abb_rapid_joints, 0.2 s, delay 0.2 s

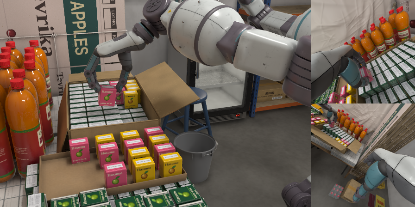R joints -25 79 106 119 96 -98 19, 452 -559 428, 0 0 -100, 100 0 0, 119, tips 21 -14 152, 30 130 154, 6 130 155. L joints 133 17 -88 86 52 -79 73, 897 -104 287, 20 0 -98, -98 0 -20, 42, tips 21 -24 153, 34 -86 154, 9 -86 155. Torso joints 317. Base. Camera 992 775 622, -24 -88 -41, -96 26 0
T_ROB_R: MoveAbsJ [-24.8,78.9,106.2,119.4,96.0,-98.2,18.8], vmax, fine, tool0;
T_ROB_R: g_MoveTo 119.0;
T_ROB_R: Set_thumb [21.3,-13.6,151.9];
T_ROB_R: Set_index [29.9,129.6,153.6];
T_ROB_R: Set_middle [5.8,130.3,154.5];
T_ROB_L: MoveAbsJ [133.1,17.0,-87.5,86.3,52.2,-79.0,72.5], vmax, fine, tool0;
T_ROB_L: g_MoveTo 42.0;
T_ROB_L: Set_thumb [21.5,-23.5,153.1];
T_ROB_L: Set_index [33.9,-86.1,154.3];
T_ROB_L: Set_middle [9.3,-85.7,154.7];
Set_torso [317.1];
Set_base [0.0,0.0,0.0];

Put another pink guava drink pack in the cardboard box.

T_ROB_R: MoveAbsJ [-24.6,79.1,106.5,119.1,96.2,-98.5,18.9], vmax, fine, tool0;
T_ROB_R: Set_thumb [21.2,-13.5,151.9];
T_ROB_L: MoveAbsJ [134.1,8.6,-88.4,85.3,49.1,-82.0,78.8], vmax, fine, tool0;
T_ROB_L: g_MoveTo 27.6;
T_ROB_L: Set_thumb [22.3,-33.3,152.0];
T_ROB_L: Set_index [33.5,-82.6,153.6];
T_ROB_L: Set_middle [9.1,-80.5,153.3];
Set_torso [313.1];
Set_base [-0.1,0.0,0.0];
